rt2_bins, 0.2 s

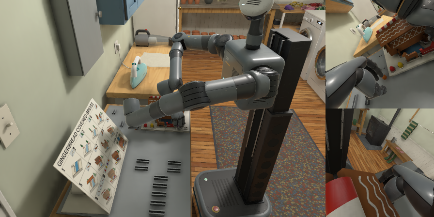R 375 -54 824, -8 -7 -99, -34 94 -4, 12, tips 16 32 124, 25 61 124, 6 61 125, -13 42 59. L 601 -41 859, -1 -4 -100, -3 100 -4, 24, tips 17 -26 124, 25 -67 125, 6 -67 125, -13 -40 66. Base. Camera 578 964 1638, -9 -82 -56, -99 12 -1

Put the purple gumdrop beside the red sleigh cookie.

0 128 128 128 128 128 128 210 128 126 128 128 129 128 128 130 128 128 128 128 131 101 118 124 127 133 190 128 128 128 128 128 128 128 128 128 128 128 128 128 128 128
